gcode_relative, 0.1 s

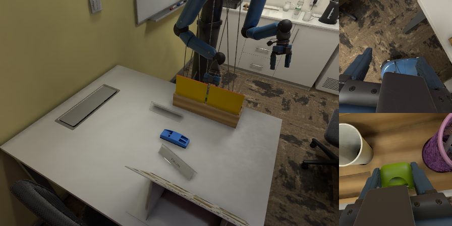R 264 -295 372, 28 -48 -83, -87 -49 0, 63. L 409 127 521, 36 -10 -93, -26 -96 0, 94. Base. Camera 968 -1042 1144, -60 41 -68, 54 84 3

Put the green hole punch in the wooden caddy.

T1 G91 G1 X0.4 Y-0.6 Z-0.3 A0.0 B0.0 C0.0 S52.7
